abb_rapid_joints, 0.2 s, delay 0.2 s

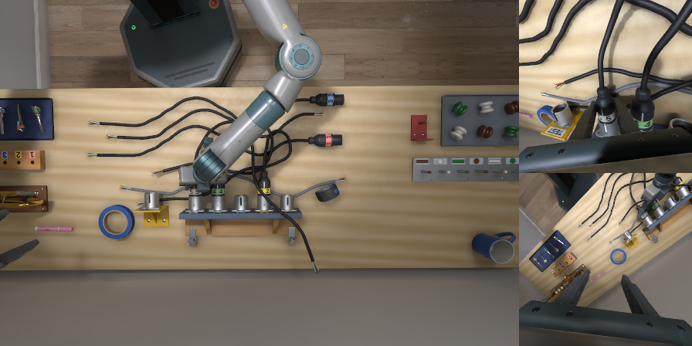R joints 129 27 -118 55 -61 107 -93, 686 -319 437, -2 -7 -100, 90 44 -5, 75. L joints 80 21 -86 83 -97 63 -132, 711 -14 45, 18 -39 -90, 25 90 -34, 41. Torso joints 623. Base. Camera 677 216 1132, 5 -2 -100, 28 96 0
T_ROB_R: MoveAbsJ [129.5,26.8,-117.7,55.2,-60.5,106.6,-93.1], vmax, fine, tool0;
T_ROB_R: g_MoveTo 75.3;
T_ROB_L: MoveAbsJ [80.1,21.5,-86.3,83.1,-97.3,63.5,-131.6], vmax, fine, tool0;
T_ROB_L: g_MoveTo 41.4;
Set_torso [622.6];
Set_base [0.0,0.0,0.0];

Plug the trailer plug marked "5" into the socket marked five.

T_ROB_R: MoveAbsJ [129.1,26.5,-117.8,54.5,-60.6,106.7,-93.6], vmax, fine, tool0;
T_ROB_L: MoveAbsJ [80.0,20.8,-86.1,81.4,-99.3,61.3,-131.7], vmax, fine, tool0;
T_ROB_L: g_MoveTo 1.1;
Set_base [0.4,-0.1,0.0];
